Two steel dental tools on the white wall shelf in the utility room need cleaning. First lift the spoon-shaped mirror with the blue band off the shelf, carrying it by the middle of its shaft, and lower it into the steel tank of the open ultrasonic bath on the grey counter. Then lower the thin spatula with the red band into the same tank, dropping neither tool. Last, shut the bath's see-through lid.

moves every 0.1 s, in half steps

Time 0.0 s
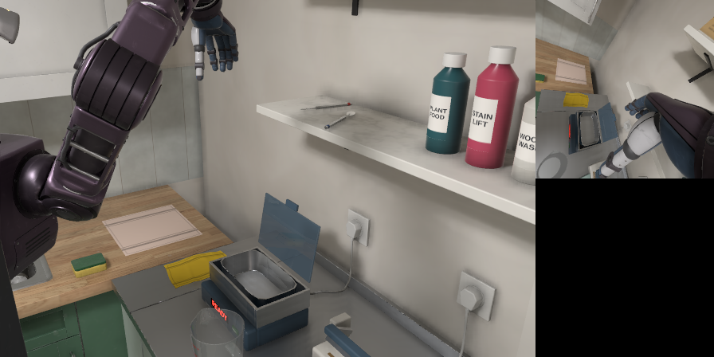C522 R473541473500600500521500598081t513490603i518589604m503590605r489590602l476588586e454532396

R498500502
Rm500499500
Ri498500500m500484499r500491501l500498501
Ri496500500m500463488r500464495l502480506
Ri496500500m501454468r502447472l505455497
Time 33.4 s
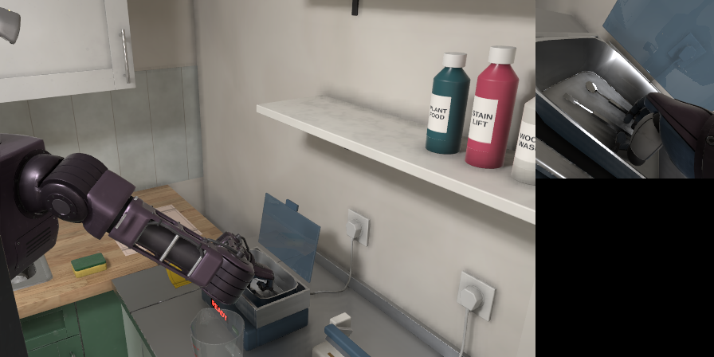C522 R492697523500600500584500554009t514524590i515554591m506537562r492534555l482533549e479632445

R498438500t499483509i498524512
R500416500t499481512i499520513e530456492
R500406500500498498500t500485510e532450494
R504398504506494494500t500489505i500504502
R509394509511490487500t499495501
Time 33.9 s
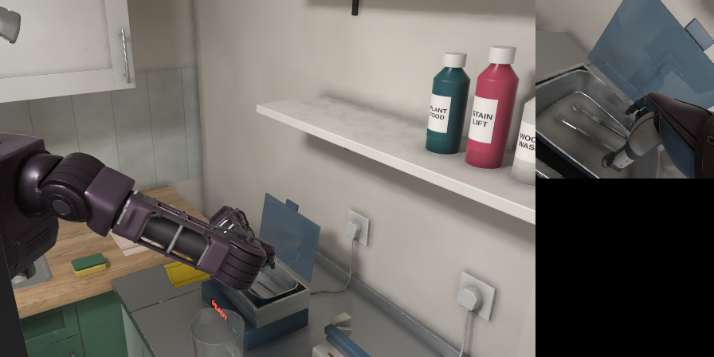C522 R493677524502600502583497555050t514497605i513582605m506537562r492534555l482533550e485622443

R515394513515486481500t499498500
R519390517518484475500
R521390519522482475500
R523390519522480473500
R523394519522480473500
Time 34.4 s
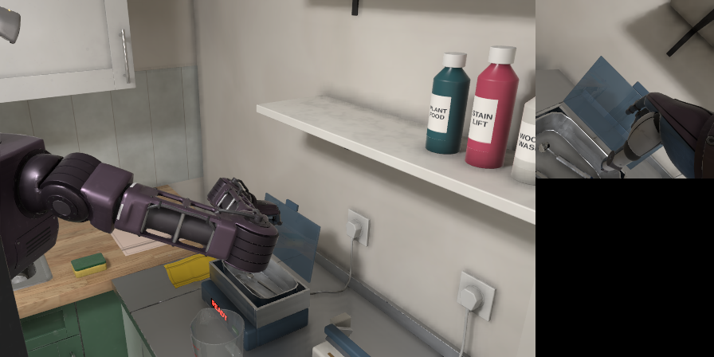C522 R498652528518597518573475563053t513495605i512583605m506537562r492534555l482533550e491610438

R525404522522480475500
R536442528517486483500
R548482533509494489500
R550514535506498494500
R544528531504500496500
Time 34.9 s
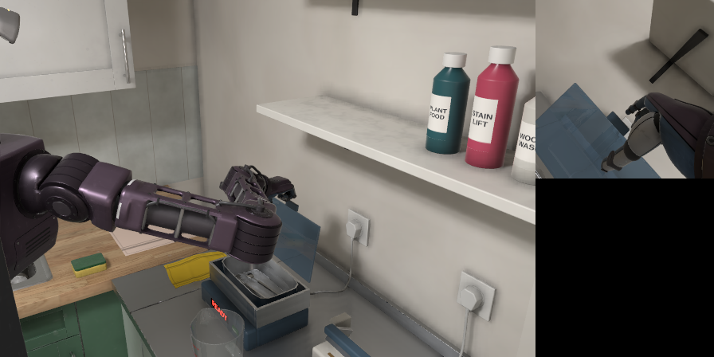C522 R508637535530589533560455566053t513495605i512583605m506537562r492534555l482533550e492606438

R521542517e493524512
R498548500e494518500
R471538482
R450522469
R433514458496500504500
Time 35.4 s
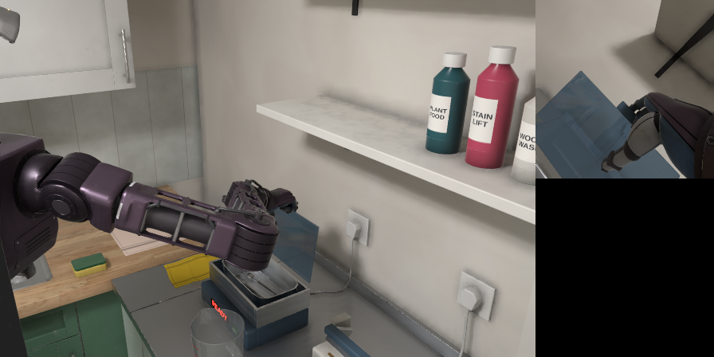C522 R508645535532588535559453565055t513495605i512589604m506537563r492534555l482533550e491610437

R421514451494500506500m499499500
R415522447492500506500i501491503m499500500
R412532445490500507500i501489504
R417544447490500507500i501487504
R421556451490500507500i501488503
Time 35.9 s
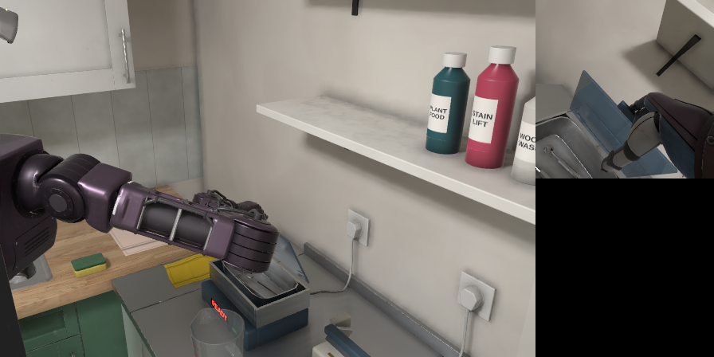C522 R490649523529590532561457567054t513495605i512587605m505536562r492534555l482533550e491608432

R431566458i501492501
R440574464496500504500i501496501e481546491
R450578471i501500500
R458576477498500502500i500503500m501500500
R469574482i499504499
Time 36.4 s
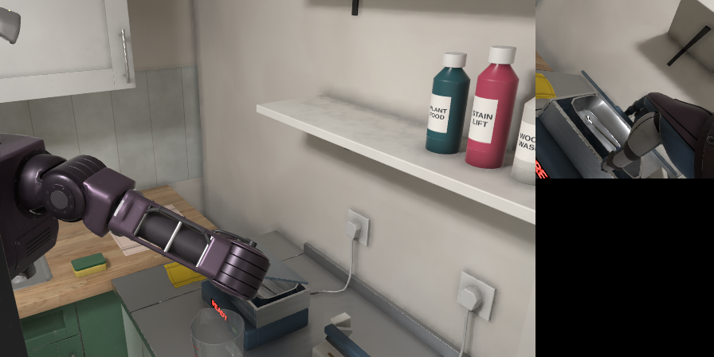C522 R474668513527592529562460568051t513495604i514579606m505537562r492534555l482533550e486620429

R477568487i499503499
R486558493i499502499
R492546497
R496536500
R498528500
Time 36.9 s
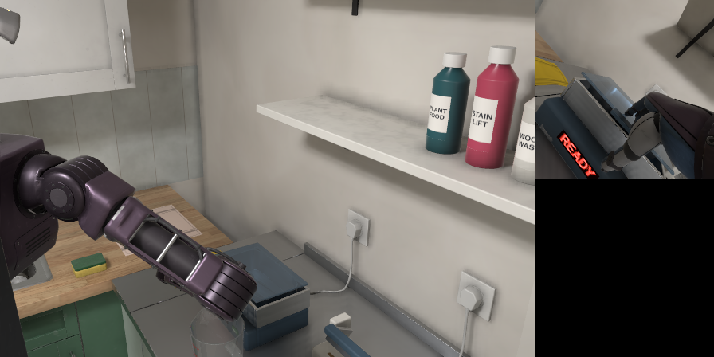C522 R471681511526592529562461568051t513495605i512580606m506537562r492534555l482533550e480629428

R498516500
Ri500503499
Ri501502499
R500506502i501502499
Ri501501499
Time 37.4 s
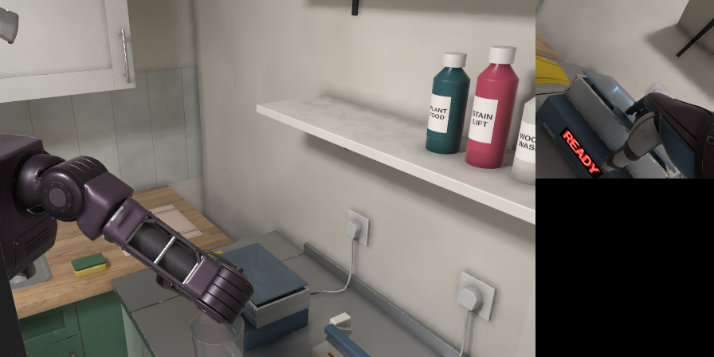C522 R471683510527592530562460568052t513495605i512583606m506537562r492534555l482533550e480630428

R496492500i501501498
R494472498500500500500
R488446497502500498500i500502498e507486490
R483428491504500496500i499501500e501492480
R477422489504500496500e490506473
